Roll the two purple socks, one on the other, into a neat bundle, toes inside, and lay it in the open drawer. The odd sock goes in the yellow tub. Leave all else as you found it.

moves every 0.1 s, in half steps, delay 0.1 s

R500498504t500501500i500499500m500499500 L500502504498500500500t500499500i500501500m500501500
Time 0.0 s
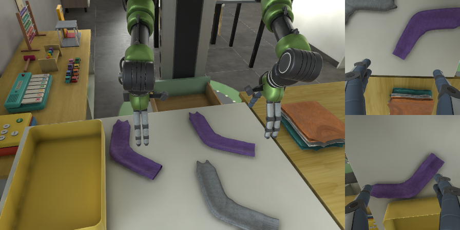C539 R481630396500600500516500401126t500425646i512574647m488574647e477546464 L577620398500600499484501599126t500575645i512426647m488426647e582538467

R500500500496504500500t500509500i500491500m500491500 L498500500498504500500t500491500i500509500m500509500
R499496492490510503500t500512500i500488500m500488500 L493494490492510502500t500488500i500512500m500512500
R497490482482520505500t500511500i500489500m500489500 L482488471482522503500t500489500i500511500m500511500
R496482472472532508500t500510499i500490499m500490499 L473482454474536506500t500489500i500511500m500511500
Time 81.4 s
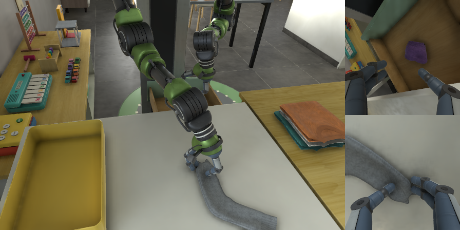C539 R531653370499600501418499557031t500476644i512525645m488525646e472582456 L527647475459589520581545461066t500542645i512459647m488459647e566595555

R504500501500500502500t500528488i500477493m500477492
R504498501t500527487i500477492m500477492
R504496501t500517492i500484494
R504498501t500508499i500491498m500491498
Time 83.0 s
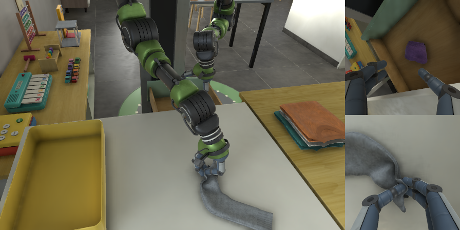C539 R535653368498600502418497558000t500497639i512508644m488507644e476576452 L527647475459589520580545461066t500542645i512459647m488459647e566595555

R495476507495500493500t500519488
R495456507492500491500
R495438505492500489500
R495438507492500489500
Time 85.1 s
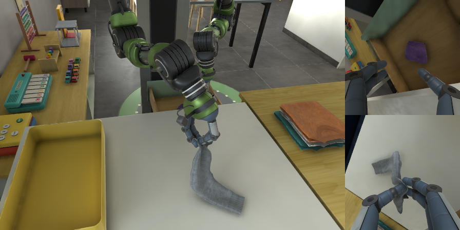C539 R525614366512599491419515557000t500497639i512508644m488507644e466586458 L527647475459589520580545461066t500542645i512459647m488459647e566595555

R402402484500508498500
R387420481502510502500
R372436477505514503500
R364446475505516505500
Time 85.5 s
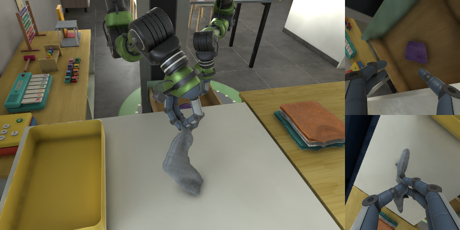C539 R511598363514599490421517559000t500497639i512508644m488507644e462585454 L527647475459589520580545461066t500542645i512459647m488459647e566595555

R357452472505516505500
R355454472507516507500
R355456472507516507500
R355454472507518507500
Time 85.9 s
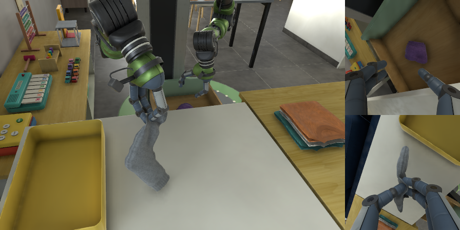C539 R490590359510599492426513566000t500497639i512508644m488507644e454582449 L527647475459589520581545461066t500542645i512459647m488459647e566595555

R355456472507518507500
R355456472505518507500
R356456474505518507500
R356454474505516507500
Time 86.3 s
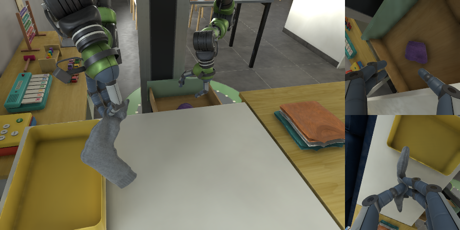C539 R468583354506600495432508573000t500497639i512508644m488507644e446578443 L527647475459589520581545461066t500542645i512459647m488459647e566595555

R356456474507516507500
R360462476507516507500
R375480481505516505500m500481490
R393506490503514506500
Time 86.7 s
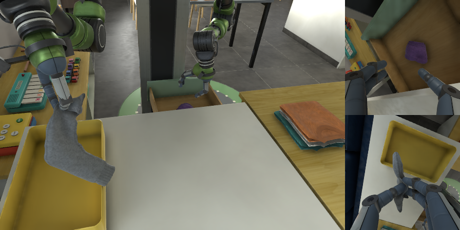C539 R445576349503600498439503579000t500497639i512508644m488507644e436572437 L527647475459589520581545461066t500542645i512459647m488459647e566595555

R419544502503512504500
R443578510
R465612520500506502500
R482632527500506502500
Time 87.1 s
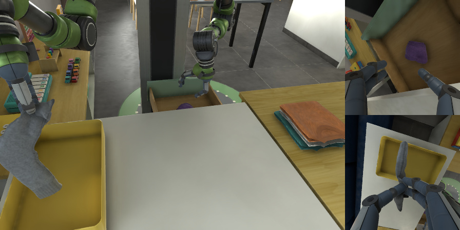C539 R431580348501600500444501583000t500497639i512508644m488507644e430571438 L527647475459589520581545461066t500542645i512459647m488459647e566595555

R490642534
R492642538
R491636544500504500500
R490630548
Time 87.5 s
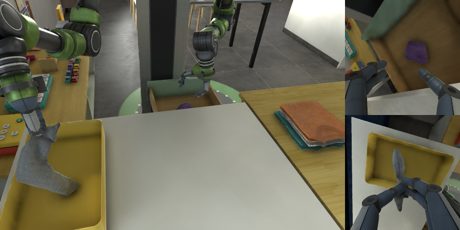C539 R428601352500600500446500584000t500497639i512508644m488507644e430581447 L527647475459589520581545461066t500542645i512459647m488459647e566595555

R489624555
R490620559498502500500
R490616561
R488614561
